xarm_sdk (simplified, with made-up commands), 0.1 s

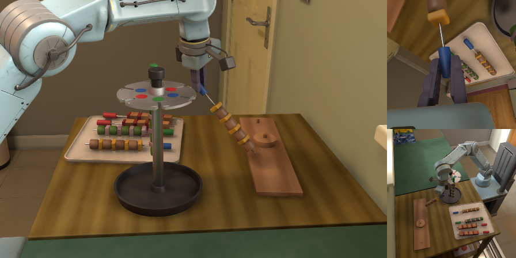R 588 292 201, 10 19 -98, -61 -76 -21, 14. Base. Camera 473 -604 510, 11 90 -42, 99 -11 2
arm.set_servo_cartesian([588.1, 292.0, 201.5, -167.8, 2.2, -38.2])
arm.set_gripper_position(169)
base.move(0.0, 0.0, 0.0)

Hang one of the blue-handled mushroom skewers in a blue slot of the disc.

arm.set_servo_cartesian([609.8, 245.0, 210.3, -168.5, 11.7, -43.3])
arm.set_gripper_position(0)
base.move(0.1, 0.2, 0.0)
